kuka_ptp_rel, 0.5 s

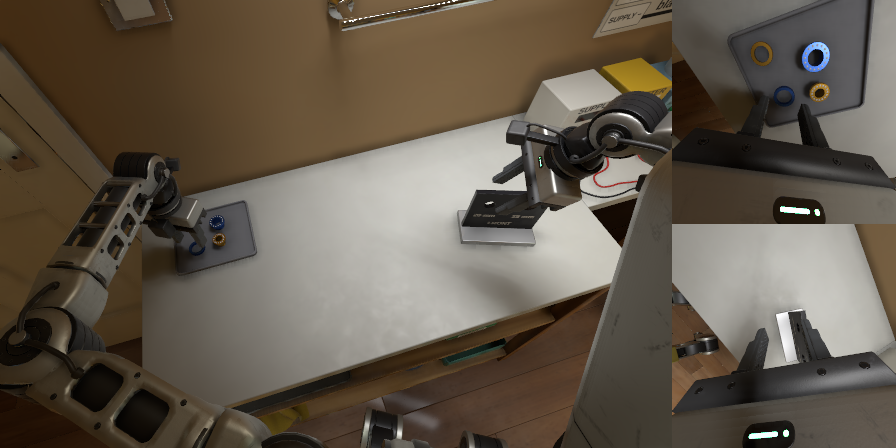R joints 121 17 -118 84 -54 55 -47, 509 2 187, 17 35 -92, 96 16 23, 47. L joints 91 83 -98 75 -88 83 -8, 390 575 49, 1 1 -100, 0 -100 -1, 42. Torso joints 296. Base. Camera 84 174 690, 52 15 -84, 22 -98 -4

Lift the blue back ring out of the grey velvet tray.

R: PTP_REL {A1 -6.59, A2 -1.56, A3 6.45, A4 12.95, A5 0.87, A6 -26.14, A7 12.17}
L: PTP_REL {A1 0.03, A2 0.04, A3 0.01, A4 0.12, A5 -0.05, A6 0.03, A7 0.09}
